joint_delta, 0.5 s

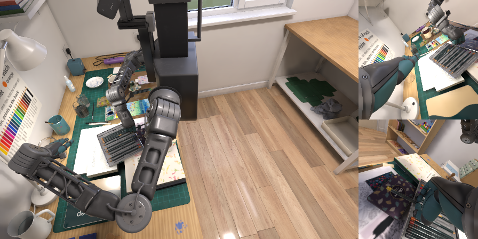R joints 56 30 -83 123 78 -65 -32, 261 44 826, 1 -3 -100, -47 88 -3, 0, tips 17 35 106, 20 54 108, 6 44 63, -10 43 56. L joints 28 73 -15 111 105 -81 -41, 450 331 991, -1 0 -100, -35 94 1, 30, tips 56 -104 74, 27 -143 97, 4 -154 102, -18 -145 98. Torso joints 368. Base. Camera -42 733 1678, 4 -67 -75, -100 -1 -5

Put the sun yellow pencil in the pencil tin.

R514286499306503493485501t501507497i501494496m500500500r500500500 L498500501501501502500501t500500500i500500500m500500499r500500500 B500500500
